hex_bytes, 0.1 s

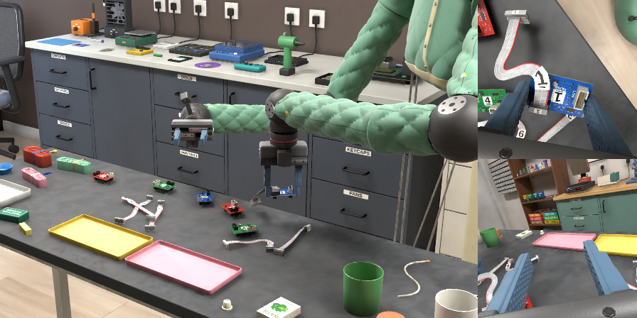R -131 562 1714, -2 0 -100, -100 0 2, 56. L 103 639 1557, 0 100 -2, 100 1 3, 59. Camera 1521, 0 34 94, 100 0 0

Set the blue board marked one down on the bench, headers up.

8008007FE8008008007D37C78138A78008008008E3
